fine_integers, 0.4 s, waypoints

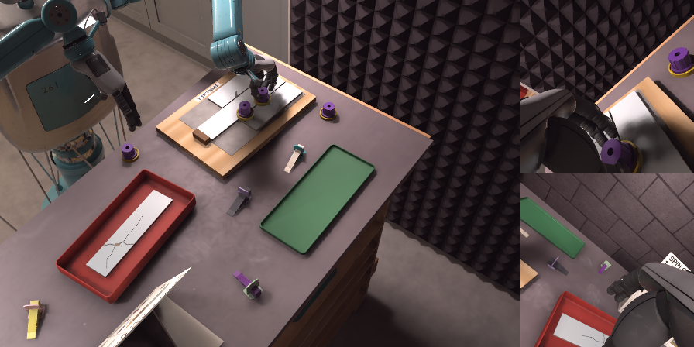R 509 -27 250, 0 0 -100, 100 0 0, 96, tips 15 -12 123, 21 106 124, 4 106 125. L 547 357 64, 0 0 -100, 19 -98 0, 32, tips 15 -23 124, 24 -70 125, 6 -70 125. Base. Camera 1367 -391 1130, -46 41 -79, 69 72 -3
50887,-2707,25018,22213,22213,1,9600,1502,-1202,12307,2121,10563,12425,404,10632,12533,54694,35680,6446,31239,2922,-53,3206,1493,-2310,12413,2388,-7039,12512,600,-6993,12524,0,0,0

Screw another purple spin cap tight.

50851,-2716,24962,22215,22218,3,9600,1500,-1198,12309,2123,10560,12426,403,10630,12534,54633,35609,6455,27754,14725,-69,3228,1513,-2322,12418,2388,-6974,12552,597,-6931,12519,-3,1,0
